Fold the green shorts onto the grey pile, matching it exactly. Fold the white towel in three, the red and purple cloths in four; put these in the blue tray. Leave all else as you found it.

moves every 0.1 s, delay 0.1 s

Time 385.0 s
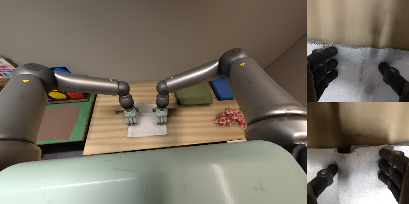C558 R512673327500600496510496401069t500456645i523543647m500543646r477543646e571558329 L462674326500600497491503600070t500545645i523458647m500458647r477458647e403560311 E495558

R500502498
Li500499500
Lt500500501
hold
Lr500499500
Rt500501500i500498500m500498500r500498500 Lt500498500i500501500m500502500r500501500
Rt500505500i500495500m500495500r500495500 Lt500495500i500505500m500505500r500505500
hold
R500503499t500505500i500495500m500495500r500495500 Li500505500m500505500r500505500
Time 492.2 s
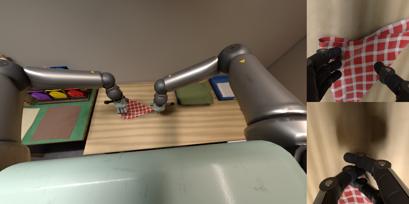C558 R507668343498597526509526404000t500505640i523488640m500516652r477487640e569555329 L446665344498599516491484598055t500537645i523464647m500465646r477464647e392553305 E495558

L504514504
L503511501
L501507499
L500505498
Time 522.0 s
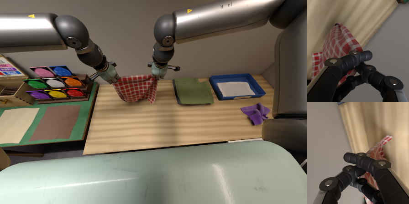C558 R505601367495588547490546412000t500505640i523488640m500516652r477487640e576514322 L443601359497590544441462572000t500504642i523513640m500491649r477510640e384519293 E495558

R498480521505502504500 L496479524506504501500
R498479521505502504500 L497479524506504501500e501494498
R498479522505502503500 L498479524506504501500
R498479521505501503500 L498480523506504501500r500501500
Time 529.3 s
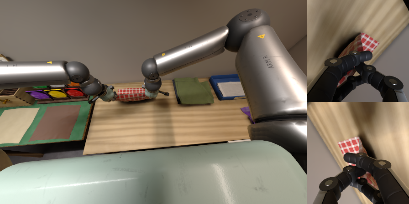C558 R496636350497591542475540412000t500505639i523488640m500516652r477487640e561534329 L433636344496591542442464573000t500504642i523513640m500491649r477511640e374539288 E495558

R503523475497501500500 L503522475497499499500
R503523475496501500500 L503523475496499499500
R503522475496501501500 L503522475496499499500
R503522475496501501500 L503521476496499499500e500510502
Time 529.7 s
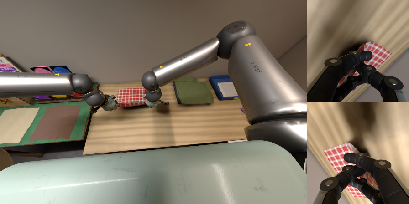C558 R497646340497593538473535410000t500505640i523488640m500516652r477487640e560542330 L434646334497593538440468574000t500504642i523513640m500491649r477511640e373544288 E495558

R503522476496501500500 L503521476496499499500
R503521476495501500500 L503521477496499500500
R503521477495501500500 L502521476495498500500
R503521477496502500500 L503521476495498499500
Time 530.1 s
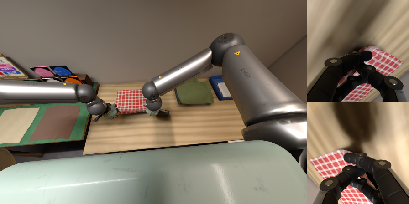C558 R498656329497595531472529409000t500505639i523488640m500516652r477487640e558549331 L435656324497595531438474574000t500504642i523513640m500491649r477511640e374549289 E495558

R503521477495502500500 L503521477495499499500
R503519476494502500500e498515499 L502519477495499499500
R503517477494502500500e499514499 L503517477494499499500
R503516477493502500500e501513499 L503516477493499499500
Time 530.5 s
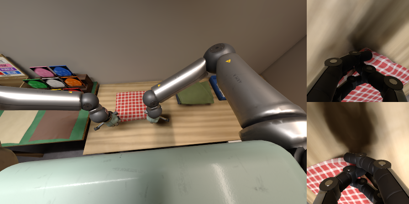C558 R499665320498597524469522407000t500505639i523488640m500516652r477487640e556556330 L436665314498597524437480575000t500504642i523513640m500491649r477511640e374555289 E495558

R503515478493502500500e501514498 L503515479493499499500
R502509487e502508499 L502508487e500508499
Re502503500 L501502495e499505498
hold
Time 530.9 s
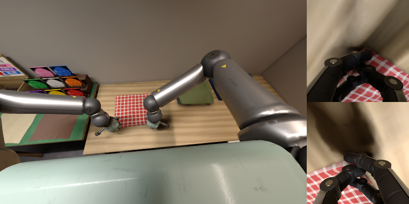C558 R500669314499598518467516407000t500505639i523488640m500516652r477487640e556560330 L436669308499598518436486575000t500504642i523513640m500491649r477511640e374558288 E495558

hold
hold
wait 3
R502499499498500500500t500508494i500503501m500473488r500504502 L500500498498500500500t500485491i500497502m500520491r500497501
R502500498497500500500t500491501i500517505m500490494r500517505 L500500497497500500500t500501498i500483506m500504496r500483505
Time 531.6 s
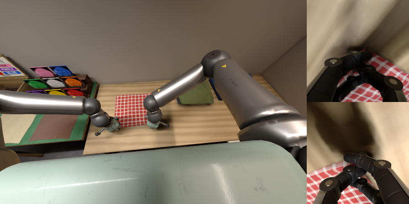C558 R500669314499599516468515407000t500506639i523488640m500516652r477487640e557560330 L436670308499599517436487576000t500504642i523512640m500491649r477510640e374558288 E495558

R501500498497500500500t500474505i500530506m500506494r500530506 L501500497497500500500t500520502i500470506m500487498r500473506
R501500497497500500500t500470506i500532505m500513495r500532505 L501500498497500500500t500527503i500468505m500481498r500470505
R501500497497500500500t500454509i500500501m500484495r500500501 L501501498497500500500t500528503m500480498
R501501497497500500500t500462505i500481496m500475495r500481496 L501501497497500500500t500516501i500482501m500488499r500483501
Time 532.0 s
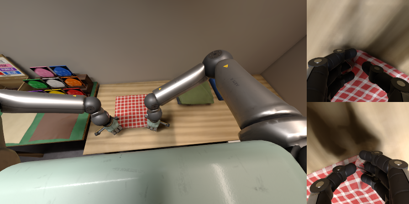C558 R500670313499599512468511406026t500476647i523515646m500520647r477515646e558560330 L436670307499599512436490576031t500524645i523482646m500475647r477481646e375558289 E495558

R501501497497501500500t500476502i500496501m500491500r500496501 L501500497497500500500t500507500
R501500497497501500500t500517496i500512501m500511501r500512501 L501500497497500500500t500501500m500499500
R501500498497500500500t500520496i500520502m500517502r500517502 L501500498497500500500r500497500
R501500498497500500500t500515496i500517501m500517501r500517501 L501501497497500500500
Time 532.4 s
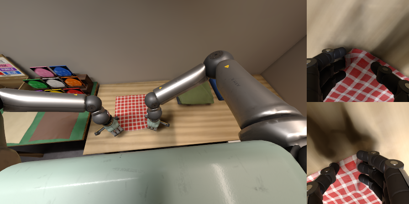C558 R500670312499600507467507406027t500469648i523514647m500514647r477513646e559561330 L436671306500600507436494576043t500531645i523471647m500471646r477472647e375558290 E495558

R501500497497500500500t500500497i500515500m500515500r500516500 L501501498497500500500
R501500497497500500500r500512500 L501500497497500500500
hold
L501499499
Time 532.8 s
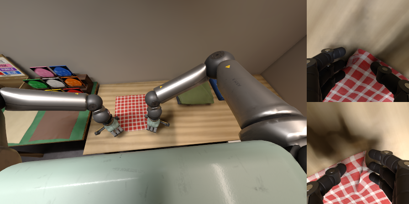C558 R500670311500600503467503406040t500470645i523528647m500528647r477528647e560561329 L436671305500600503436497577043t500531645i523471647m500471646r477471647e376558291 E495558

hold
hold
R501500493499499500500 L502500493498500500500
R502500486497499500500 L502500486497501500500
R502500483497499500500 L502499484497502500500
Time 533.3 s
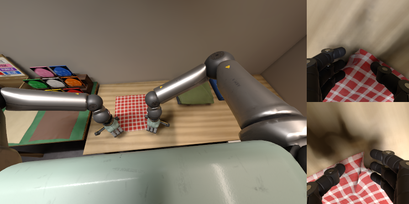C558 R500671309500600501468501405042t500469645i523529647m500529647r477529647e560562329 L436671303500600501436499577043t500531645i523471647m500471646r477471647e376558290 E495558

R501500483497499500500 L502499484497502500500
R501501484497499499500 L503500484497502500500
R501501485497499499500 L503500484497502500500
R501500485497498500500 L502500485497502500500
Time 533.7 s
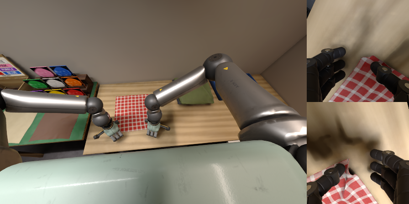C558 R500671302501600497469497405042t500469645i523529647m500529647r477529647e559564329 L437671296500600497439503579043t500531645i523471647m500471646r477471647e376559290 E495558

R502499485e497500500 L502499485
R503493488500498500500 L501493488500502500500
R504487492502498500500 L498487491502504500500e495491496
R504484493503498501500 L497484493503505500500
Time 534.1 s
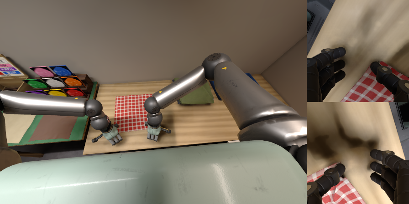C558 R501668297501600497472497404042t500469645i523529647m500529647r477529647e558562329 L437669291500600496442503581043t500531645i523471647m500471646r477471647e374558289 E495558

R505485493503498501500 L498485493503504500500
R504490496 L500490496502503500500
hold
L501499500
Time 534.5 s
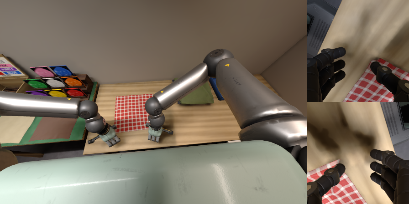C558 R502664296500600499474499403042t500469645i523529647m500529647r477529647e558559330 L436665290500600499446501584043t500531645i523471647m500471646r477471647e373556287 E495558

hold
R501498500501499500500t500498500i500502500m500502500r500502500 L500497500t500502500i500498500m500498500r500498500
R505488507503496500500t500497500i500503500m500503500r500503500 L495488506503504501500t500503500i500497500m500497500r500497500
R510478515506494500500 L489478513506508501500
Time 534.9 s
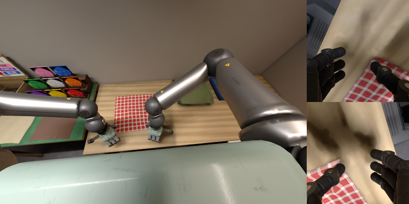C558 R503662297500600501476501403045t500468645i523530647m500530647r477530647e559557330 L435663291500600501448499585045t500532645i523470647m500469646r477470647e372554286 E495558

R512473518507493500500 L486473516506510501500
R512472518506492500500 L486472516506510502500
R513472519506492499500 L486473516507510502500
R512475520506493499500 L487475518506510502500
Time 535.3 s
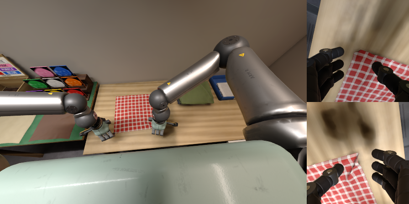C558 R508651306499599511488511401047t500466645i523532647m500532647r477532647e564546331 L429651299499599511461490591048t500533645i523468647m500468646r477468647e366547278 E495558

R508482526505494500500 L489481524504509501500e494488490
R504490531502494500500 L491489530502508501500e500491500
R503494534501494499500 L492494533501507502500e503494505
R503494534501494499500 L492494533501507502500e503494505
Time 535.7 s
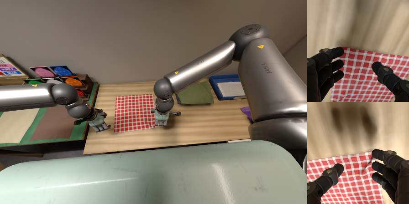C558 R510645319499599515497515401048t500466645i523532647m500532647r477532647e572541330 L424646311498599515473485595048t500533645i523468647m500468646r477468647e364543275 E495558

R502493533502494499500e509491497 L492494533501507501500e503494506
R502493533502495499500e507491498 L493493532502507501500
R502493534502495499500e507492498 L493493532502508502500
R503495531501495500500 L493494530501507502500
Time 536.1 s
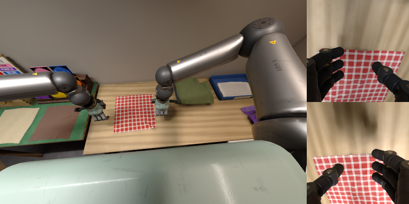C558 R511642334499599517506517402048t500466645i523532647m500532647r477532647e575537328 L420643326498599517484483597048t500533645i523468647m500468646r477468647e366540278 E495558

R502496519501496500500 L496495519501504501500
L499497506
hold
hold
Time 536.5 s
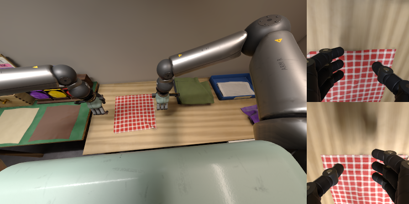C558 R511641339499598518509518402048t500466645i523532647m500532647r477532647e576536328 L419642331498598517488483598048t500533645i523468647m500468646r477468647e367540279 E495558

hold
hold
L502500500
hold
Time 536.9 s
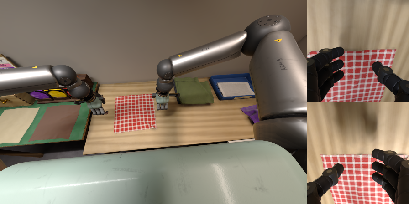C558 R511641339499598518509518402048t500466645i523532647m500532647r477532647e576536328 L419642331498598517488482598048t500533645i523468647m500468646r477468647e367540279 E495558

hold
hold
R492511502496500500500 L508511503496500500500
R484524505492501499500 L515523507492499499500
R480530507490501499500 L518529509490499499500
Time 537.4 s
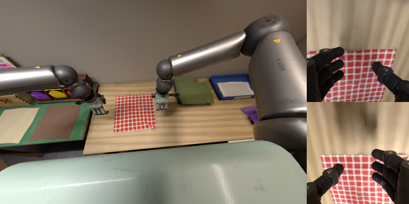C558 R508645340499599514509514401048t500466645i523532647m500532647r477532647e572540330 L421645332498599514488486598048t500533645i523468647m500468646r477468647e371542286 E495558

R480529506490500500500 L518528509490499499500
R480528505491500500500 L518527507491499498500
R481526504492500500500 L517525506492500498500
R487521502495500500500 L512522503495500499500e521511520
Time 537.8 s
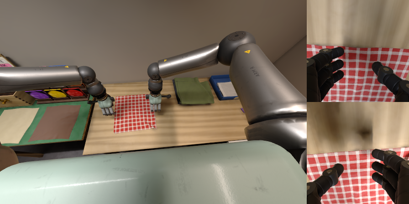C558 R499658342500600499508499400048t500466645i523532647m500532647r477532647e560550330 L428658335501600499486501599048t500533645i523468647m500468646r477468647e381548296 E495558

R494517500 L507517502498500500500e514509512
R497516499 L505515500e509509507
R498515499 L505514500e507510505
R499512500 L503512500
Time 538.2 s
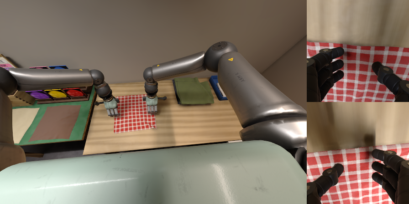C558 R496666342500600496508496400048t500466645i523532647m500532647r477532647e556555330 L431667336501600495486505599048t500533645i523468647m500468646r477468647e386552300 E495558

R500508500 L501508500
R501507499 L501507499
R501506499 L501506499
R501504499 L501503499
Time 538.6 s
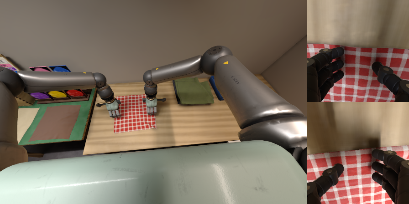C558 R496670342500600496508496400048t500466645i523532647m500532647r477532647e555558330 L432671336501600495486505599048t500533645i523468647m500468646r477468647e387555301 E495558

hold
hold
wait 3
L500498499
hold
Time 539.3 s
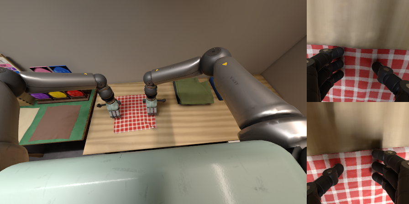C558 R496671342500600496508496400048t500466645i523532647m500532647r477532647e555558330 L432671336501600495486505599048t500533645i523468647m500468646r477468647e386555301 E495558

hold
hold
L501500499
R501501499 L501501499
R501502499 L501502499
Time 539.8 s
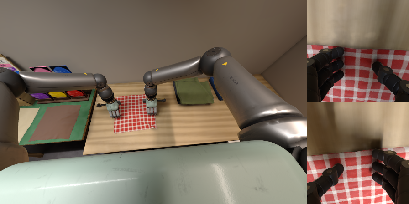C558 R496671342500600496508496400048t500466645i523532647m500532647r477532647e555558330 L432672336501600495486505599048t500533645i523468647m500468646r477468647e386555301 E495558

R501503499 L501503499
R501502499 L501503499
R501502499 L501502499
R500503499 L501502498
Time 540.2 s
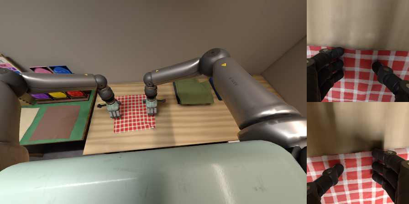C558 R496673342500600496508496400047t500467645i523532647m500532647r477532647e555559330 L432673336501600495486505599048t500533645i523468647m500468646r477468647e387556301 E495558

R501503498 L500503498
R501503498
L500503499
hold
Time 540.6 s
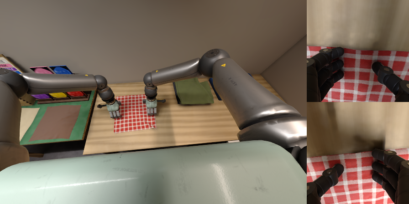C558 R495673343500600497508497400047t500467644i523532647m500532647r477532647e554559330 L432673337501600497486503599047t500533644i523468647m500468646r477468647e387556301 E495558

Rt500499501 Lt500501501
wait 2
Rt500502501i500497500m500496500r500496500 Lt500498501i500504500m500503500r500504500
Rt500504500i500495500m500495500r500495500 Lt500496501i500505500m500505500r500505500
R501502498m500495500r500495500 Li500505500r500505500
Rt500505500i500495500m500495500r500495500 Lt500495500i500505500m500505500r500505500
Ri500495500m500495500r500495500 L501502497t500495500i500505500m500504500r500505500
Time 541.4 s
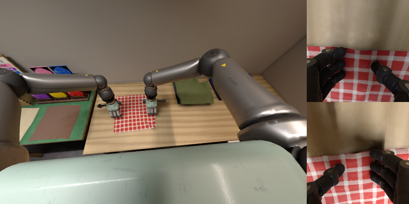C558 R495673343500600497508497400041t500469645i523528647m500527647r477527647e555559330 L432673337501600497486503599041t500531645i523473647m500472646r477473647e387556301 E495558

Rt500504500i500495500m500495500r500495500 Lt500495500i500505500m500504500r500505500
Rt500504500i500495500m500495500r500495500 Lt500495500i500505500m500504500r500505500
Rt500504500i500495500m500495500r500495500 Lt500495500i500505500m500504500r500505500
Rt500504500i500495500m500495500r500495500 L500503497t500495500i500505500m500504500r500505500
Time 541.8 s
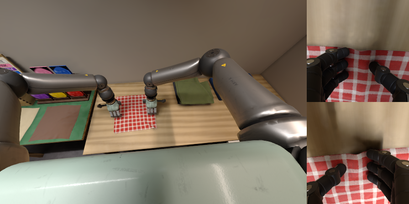C558 R495673343500600497508497400032t500472645i523522647m500521647r477521647e555559330 L432673337501600497486503599033t500527645i523479647m500477646r477479647e387556301 E495558

Rt500504500i500495500m500495500r500495500 Lt500495500i500505500m500504500r500505500
R501503497t500504500i500495500m500495500r500495500 Li500505500m500504500r500505500
Rt500504500i500495500m500495500r500495500 L500502497t500496500i500505500m500504500r500505500
Rt500504500i500495500m500495500r500495500 Lt500496500i500505500m500504500r500505500
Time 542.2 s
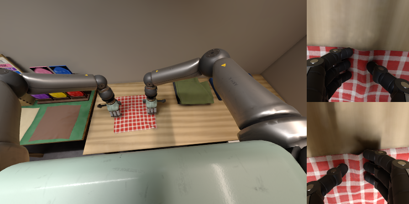C558 R495673343500600497508497400024t500475644i523516647m500516647r477516647e555559330 L432673337501600497486504599024t500523645i523484647m500481646r477484647e387556301 E495558

R501502497i500495500m500495500r500495500 Lt500496500i500505500m500504500r500505500
Rt500504501i500495500m500495500r500495500 L500503498t500496501i500505500m500504501r500506500
Ri500495500m500495500r500495500 Lt500496501i500505500m500504501r500506500
R501503498t500504501i500495500m500494500r500495500 Li500505500m500505500r500506500
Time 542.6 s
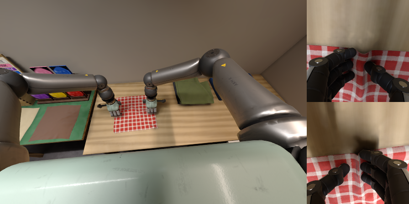C558 R495673343500600497508497400015t500478645i523511647m500510647r477510647e555559330 L432673337501600496486504599016t500519645i523490647m500486647r477490647e387556301 E495558

Rt500505500i500495500m500494500r500495500 Lt500496501i500506500m500506500r500506500
R501503497t500505500i500495500m500494500r500495500 Lt500495500i500506499m500507499r500506499
Rt500505500i500495500m500494500r500494500 L500503497t500500499i500506500m500507499r500506499
R501502497t500505501i500495500r500495500 Lt500501500i500505500m500508499
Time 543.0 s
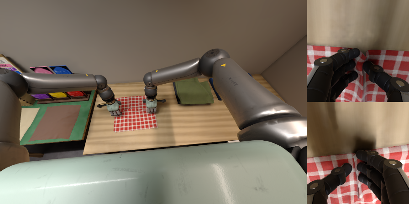C558 R495673343500600497508497400004t500482645i523505647m500504647r477505647e554559330 L432673337501600496486504599011t500517645i523496647m500489648r477496647e387556301 E495558

Rt500505500 L500502497t500494498i500502499m500505498r500503499
Rt500510496i500494497m500493496r500495497 L500502498t500483493i500506496m500510495r500507496
Rt500521490i500489494m500487493r500489494 Lt500473488i500510494m500514493r500511494
Rt500528485i500486493m500482491r500486493 Lt500473486i500510494m500516492r500512493
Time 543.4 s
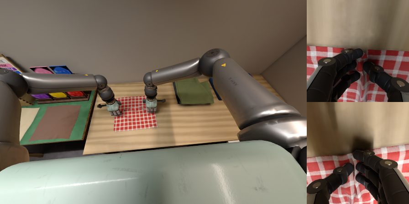C558 R495673343500600497508497400001t500485645i523499646m500503647r477499646e554559330 L432673337501600496486504599001t500512643i523501645m500493646r477501645e387556301 E495558

L501501499t500480489
Ri500495498 L500502498t500481489i500504498r500507496
L500502498m500516494
R502503498
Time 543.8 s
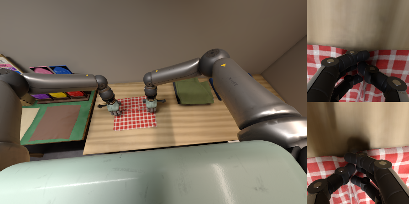C558 R495673343500600496508496400000t500487644i523488640m500504647r477492643e554559330 L432674337501600496486504599000t500508642i523510640m500491646r477505643e387556301 E495558

Lr500506497
L500503498
hold
hold
hold
L500502498
hold
hold
R502502498
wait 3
R501503498
hold
L499503498
hold
R502502498
hold
hold
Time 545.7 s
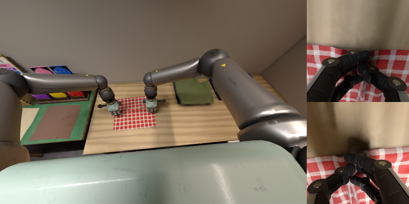C558 R495673343500600496508496400000t500487644i523488640m500504647r477492643e554559330 L432674337501600496487504599000t500508642i523510640m500491646r477505643e387556301 E495558

R502503498 L499502498
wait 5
R502497499 L499497499
R502492499 L499491499501500501500
R501488499501500500500 L499487499502500501500
R502486499502500500500 L500486499t500482490m500517493r500507497
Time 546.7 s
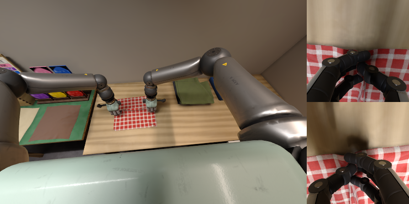C558 R495670342500600496509496400000t500489644i523488640m500506649r477491642e556557329 L432671336500600497487503599000t500507642i523510640m500491647r477505643e386555300 E495558

R502486499i500499500 L500486499502500500500
R502487500501500500500 L500485500502500501500
R501487500502500499500 L499486499501501501500t500481489
R501486500 L499485500501501501500i500501500
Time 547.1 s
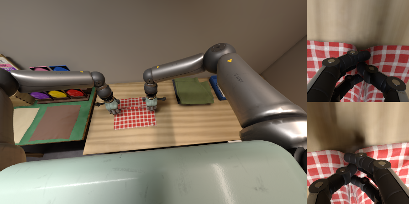C558 R495664343500600499509499400000t500490644i523487640m500506649r477491642e557554330 L432665337500600499488501599000t500507642i523510640m500491647r477506643e384551299 E495558

R501481501502500500500 L500480502503500500500
R502476503503501501500 L500475504504500500500r500507496
R501472504504501500500 L500472504504501501500
R501473504504500500500 L500473504503501501500
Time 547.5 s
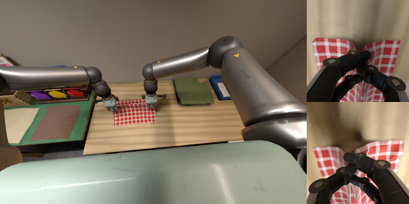C558 R495655344500600503508503400000t500490644i523487640m500506649r477491642e559548330 L432655338499600504489496599000t500507642i523511640m500490647r477506644e381546297 E495558

R501473505504500500500 L499472505504500501500e498484497
R501473506504500500500 L499473506504500500500e497483496
R500477510504500500500 L499476511504501500500
R500480517505500501500 L499480517505501501500
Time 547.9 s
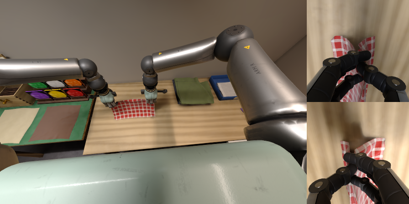C558 R495644348500600509509509401000t500490644i523487640m500506649r477491642e560541330 L431645342499600510490490599000t500507642i523511640m500490647r477506644e380540295 E495558

R500483520506500501500 L499482519505500501500
R500482521506500500500 L499482520506500501500
R500483520505501500500 L499482520506501501500
R499483520505501501500 L498483520506501501500m500518493
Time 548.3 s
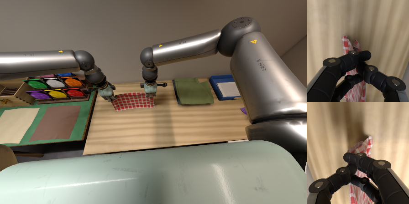C558 R494637356499599517509517402000t500490644i523487640m500506649r477491642e560536330 L430637351498598518491482598000t500507642i523511640m500490647r477506644e380537295 E495558

R500490522506500501500e496493499 L498490522505500500500
R500498525506500500500 L499497525505500500500
R500502527505500500500 L499501526505500501500m500518492
R499502527505500500500 L498502526505500501500
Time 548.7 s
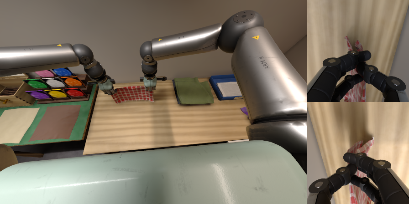C558 R493634367498597525509525403000t500490643i523487640m500506649r477491642e558534330 L429635362497597525491475596000t500507642i523511640m500490647r477506644e382537297 E495558

R500502526505500501500 L498502526505500500500
R500502523505500501500 L498501523505500500500
R500501514 L499500514
hold
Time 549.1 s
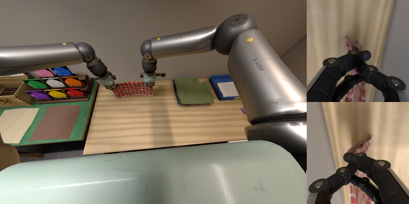C558 R492635377498595530509530405000t500490643i523487640m500506649r477491642e556536329 L428636371497595530492470595000t500507642i523511640m500490647r477506644e385538299 E495558

hold
hold
hold
hold
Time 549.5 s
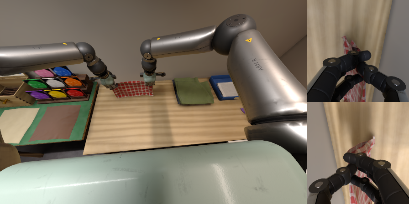C558 R492635377498595530509530405000t500490643i523487640m500506649r477491642e556536330 L428636371497595530492469595000t500507642i523511640m500490647r477506644e385538299 E495558

hold
hold
hold
hold
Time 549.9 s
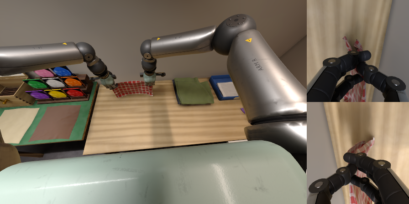C558 R492635377498595530509530405000t500490643i523487640m500506649r477491642e556536329 L428636371497595530492469595000t500507642i523511640m500490647r477506644e385538299 E495558

hold
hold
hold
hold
